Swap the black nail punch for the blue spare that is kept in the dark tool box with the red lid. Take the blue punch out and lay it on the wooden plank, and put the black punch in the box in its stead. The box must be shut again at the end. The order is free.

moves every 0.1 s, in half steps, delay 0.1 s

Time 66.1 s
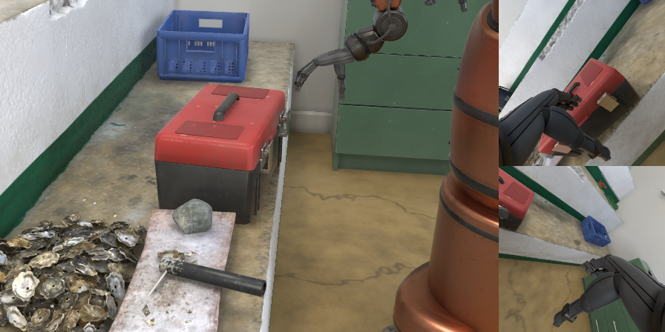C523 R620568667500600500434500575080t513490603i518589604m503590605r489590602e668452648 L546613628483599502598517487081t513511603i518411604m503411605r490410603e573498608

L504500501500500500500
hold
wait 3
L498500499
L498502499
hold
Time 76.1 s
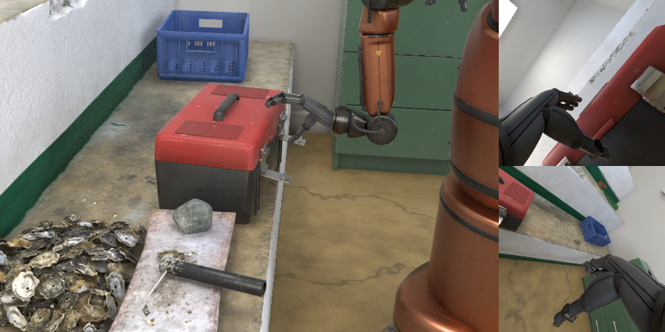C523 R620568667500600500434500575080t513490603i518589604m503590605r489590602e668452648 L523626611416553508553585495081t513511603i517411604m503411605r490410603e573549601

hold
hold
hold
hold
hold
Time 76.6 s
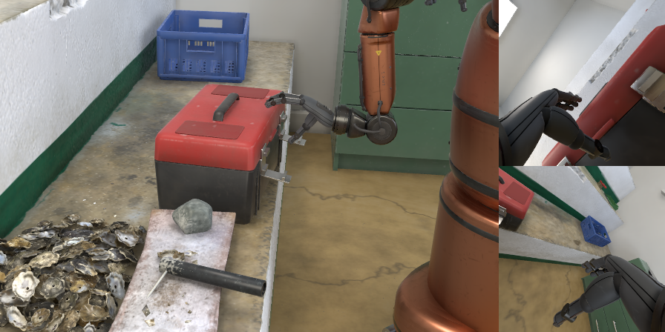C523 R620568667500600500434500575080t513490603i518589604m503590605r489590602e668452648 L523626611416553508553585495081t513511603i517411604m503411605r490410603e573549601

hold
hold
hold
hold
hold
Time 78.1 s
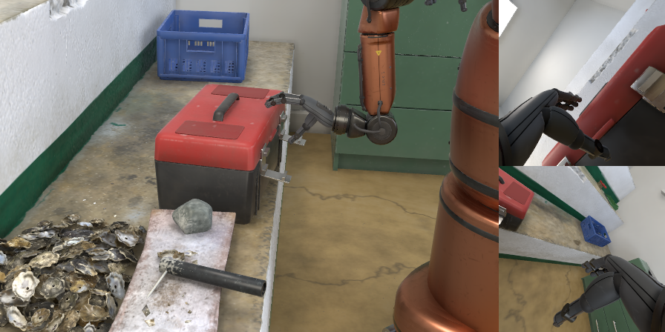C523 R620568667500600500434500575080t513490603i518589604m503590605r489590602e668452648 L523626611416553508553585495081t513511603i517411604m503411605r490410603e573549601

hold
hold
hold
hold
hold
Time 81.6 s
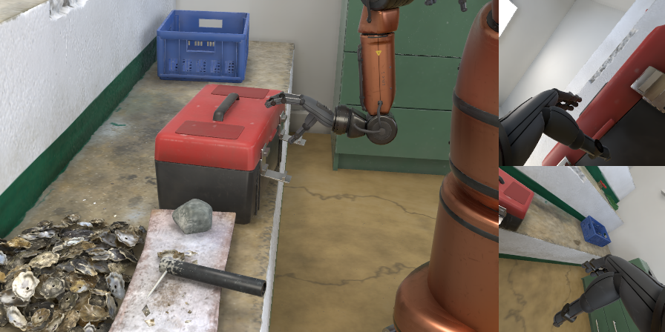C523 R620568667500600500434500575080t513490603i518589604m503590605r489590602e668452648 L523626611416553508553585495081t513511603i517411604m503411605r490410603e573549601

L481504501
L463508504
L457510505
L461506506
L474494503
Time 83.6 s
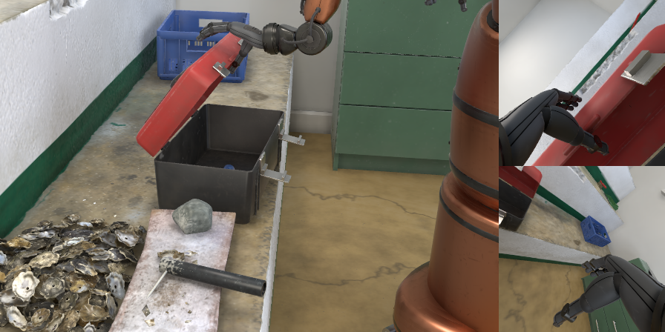C523 R620568667500600500434500575080t513490603i518589604m503590605r489590602e668452648 L484591619437575520573566481081t513505605i517411604m503411605r490410603e556502595

L434502513496508463500t500502499
L439506512497504464500
L432508512498504468500t500503499
L423508514499504473500t499504499
L424510512500502477500
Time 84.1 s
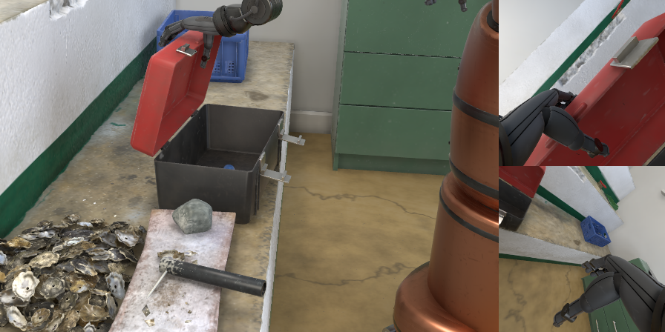C523 R620568667500600500434500575080t513490603i518589604m503590605r489590602e668452648 L465593623464591521588540475081t513508603i517411604m503411605r490410603e548504585

L428510511500502484500
L439510510499502487500t500501500
L448508508501500490500
L469486508502500494500
L493452504
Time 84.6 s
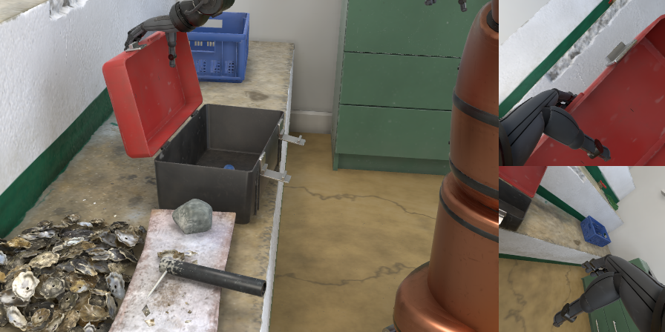C523 R619568667500600500434500575080t513490603i518589604m503590605r489590602e668452648 L450593626476595521592529474081t513511603i518410604m503411605r490410603e545521579

L521442498
L552458492500500500500
L572472487499500498500
L586486480495498495500
L591506471491494493500
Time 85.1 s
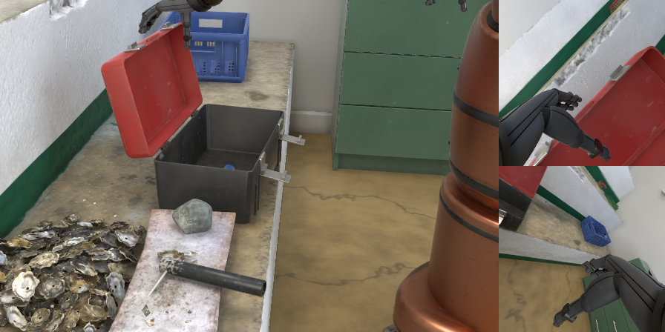C523 R620568667500600500434500575080t513490603i518589604m503590605r489590602e668452648 L464583623477595520593528475081t513511603i517411604m503411605r490410603e548495581

L584534465487488488500
L573556460482482483500
L565568460480480482500
L561568461480480482500
L556564462480482482500
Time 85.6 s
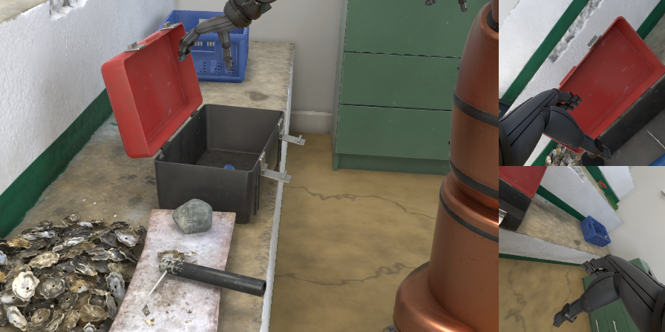C523 R620568667500600500434500575080t513490603i518589604m503590605r489590602e668452648 L485598612490599502599511487081t513511603i517411604m503411605r490410603e559493595

L551556464481484485500
L538542475487488488500
L525526484492492492500
L511512491
hold
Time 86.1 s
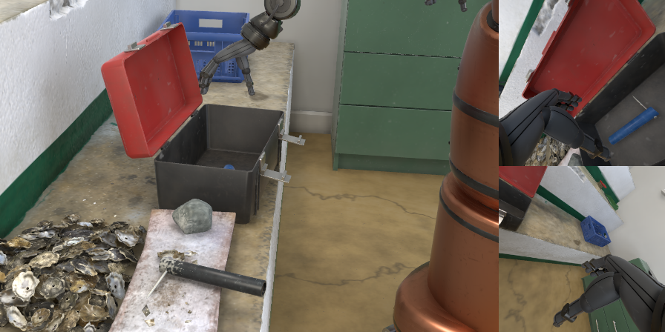C523 R620568667500600500434500575080t513490603i518589604m503590605r489590602e668452648 L494608606500600492600500496081t513511603i517411604m503411605r490410603e565500603

hold
hold
hold
hold
hold
hold
L502500501
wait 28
L495518495502502499500t500493501i500506501m500506500r500505500
L489540489503504497500t500483501i500516501m500513500r500512500
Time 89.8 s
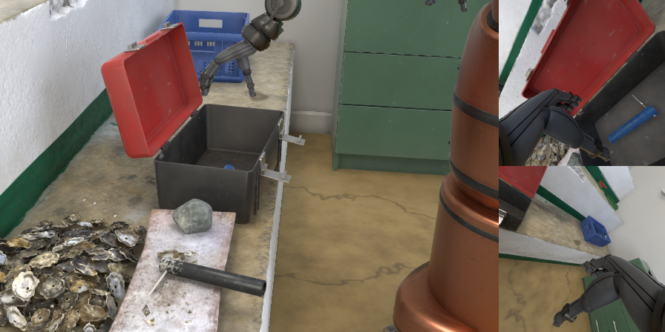C523 R620568667500600500434500575080t513490603i518589604m503590605r489590602e668452648 L494610605500600492600499495081t513509603i517412604m503412605r490411603e563501602

L482560483505508495500t500484501i500515501m500513500
L483576481508510494500t500492500i500510500m500512500r500510499
L481586480507508496500t500491500i500504500m500504500r500507499
L484590483507506496500t500498500m500504500r500503500
L489592487507506498500t500499500r500503500
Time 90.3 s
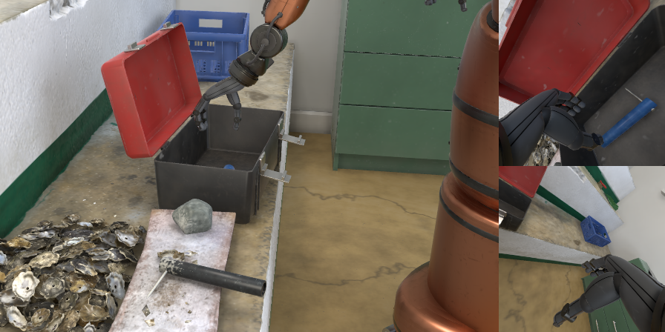C523 R620568667500600500434500575080t513490603i518589604m503590605r489590602e668452648 L489631601505600497599495488052t513492604i517428605m503426605r490426602e550518589

L492592492504504499500
L497592497
L499588498
L501572498
L500554500
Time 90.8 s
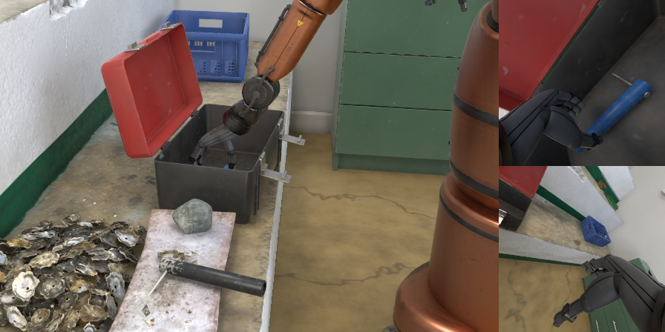C523 R619568667500600500434500575080t513490603i518589604m503590605r489590602e668452648 L488655599505600499599494486052t513493604i517428605m503428605r490427602e553545583

L500540500
L502528501
L500514500
L500504500
hold
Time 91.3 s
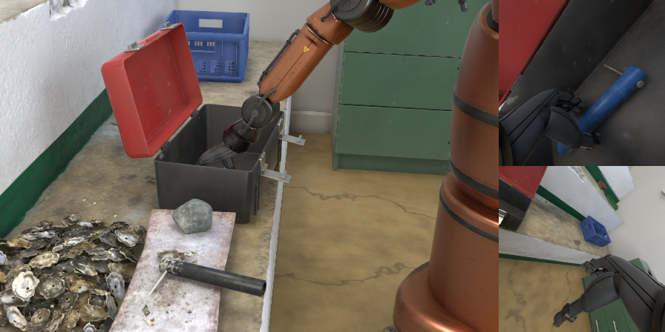C523 R620568667500600500434500575080t513490603i518589604m503590605r489590602e668452648 L488662599505600499599495486052t513493604i517428605m503428605r490428602e557556580

hold
L501500498509498498500
L501500496518498497500
L501500498519500497500
L499498502515500498500
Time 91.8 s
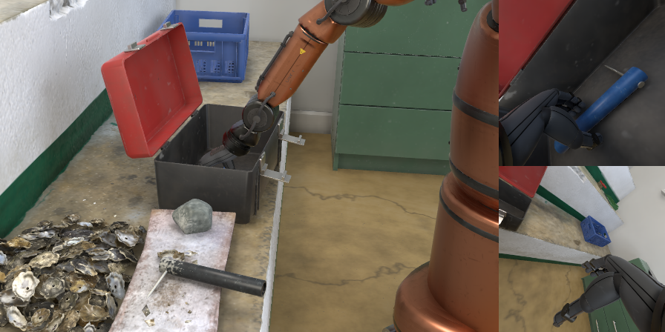C523 R619568667500600500434500575080t513490603i518589604m503590605r489590602e668452648 L488662599507599509599495486052t513493604i517428605m503428605r490428602e552553573

L499498502509500498500
hold
hold
hold
hold
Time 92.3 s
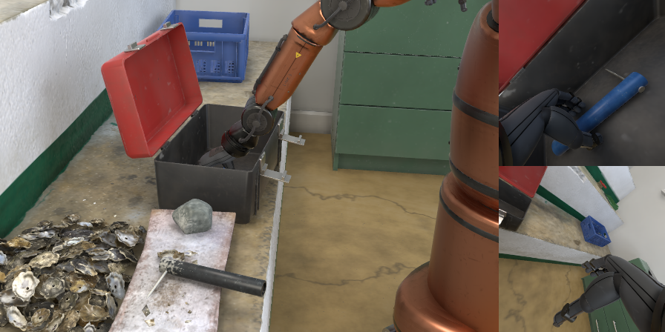C523 R620568667500600500434500575080t513490603i518589604m503590605r489590602e668452648 L488662600507599513599495486052t513493604i517428605m503428605r490428602e551553570

hold
hold
hold
Lt500495500i500505500m500505500r500505500
hold
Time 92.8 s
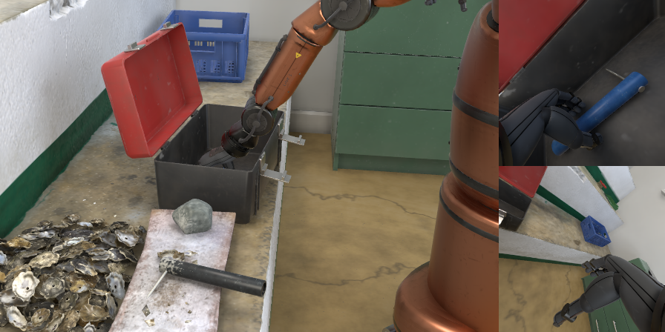C523 R620568667500600500434500575080t513490603i518589604m503590605r489590602e668452648 L488662599507599513599495486051t513492604i517429605m503429605r490428602e551553570

Li500505500m500505500r500505500
Lt500496500i500505500m500505500r499505500
L500498500t500496500i500505500m500505500r499505500
Lt500496500i500505500m500505500r500505500
Lt500496500i500505500m500505500r500505500
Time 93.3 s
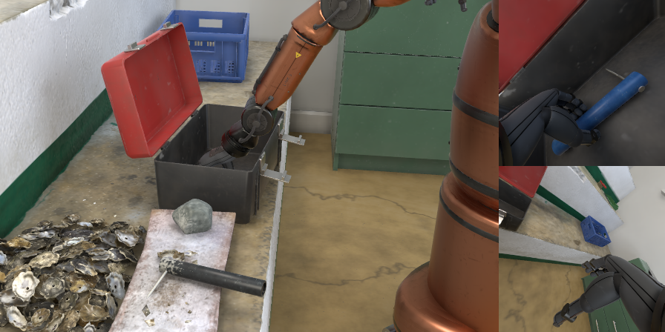C523 R620568667500600500434500575080t513490603i518589604m503590605r489590602e668452648 L488662599507599513599494486036t513486604i517437605m503437605r489437602e551553570

Lt500496500i500505500m500505500r500505500
Lt500496500i500505500m500505500r500505500
Lt500496500i500505500m500505500r500505500
Lt500496500i500505500m500505500r500505500
Lt500495500i500505500m500505500r500505500
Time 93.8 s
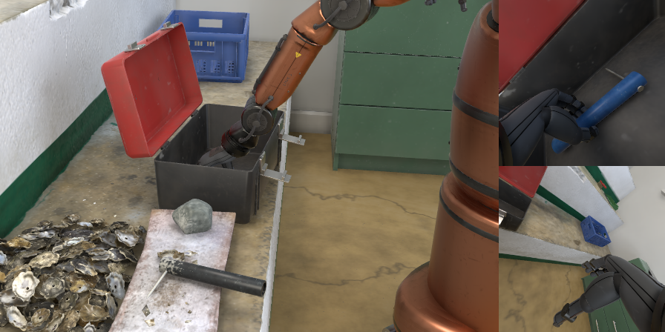C523 R620568667500600500434500575080t513490603i518589604m503590605r489590602e668452648 L488662600507599513599494486024t513481605i517444605m503444605r489443602e551553570

Lt499500500i500506500m501500500r500499500
Lt500496499i500502499m500500499r500501500
Lt500488497i500504498m500502499r500502499
Lt501481495i500507497m500504498
L500496500t501481495i500509497m500505499
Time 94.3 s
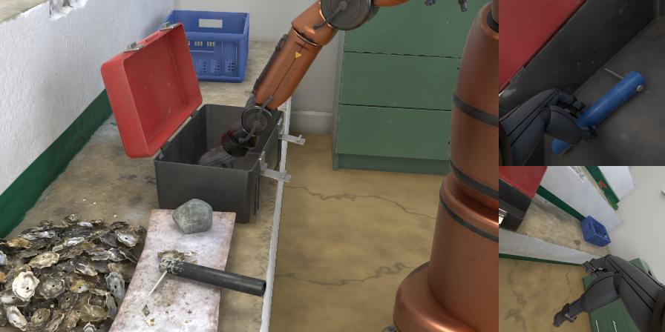C523 R620568667500600500434500575080t513490603i518589604m503590605r489590602e668452648 L488662599507599513599494486022t513480604i517446605m503445605r489445602e551553570

L500480500i500510497
L500462500
L500446500m500505498
L500434500
L499422502
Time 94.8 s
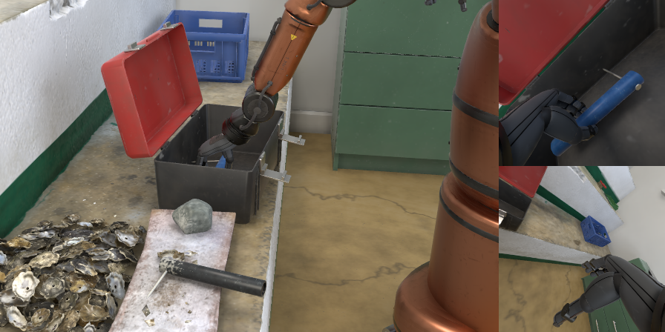C523 R619568667500600500434500575080t513490603i518589604m503590605r489590602e668452648 L488651599507599513599495486021t513479604i518446605m503446605r489445602e544538571

L500416500
L500412500
L500412500
L500418500
L501428498
